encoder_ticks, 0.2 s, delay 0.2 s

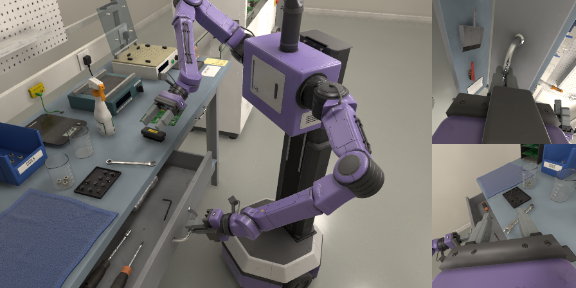R joints 140 29 39 130 6 49 114, 543 -49 293, 83 39 -41, 39 -92 -7, 56. L joints 85 66 51 104 -115 20 88, 532 214 49, 63 -65 -42, 29 -30 91, 11. Torso joints 728. Camera 779 882 907, -36 -71 -60, -89 46 -1
3635,2383,2491,3522,2117,2601,3349,56,3012,2802,2624,3232,744,2277,3048,11,728

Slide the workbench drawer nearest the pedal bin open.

3563,2068,2580,3321,2478,2921,3291,56,3123,2956,2473,3292,501,2328,3182,0,729
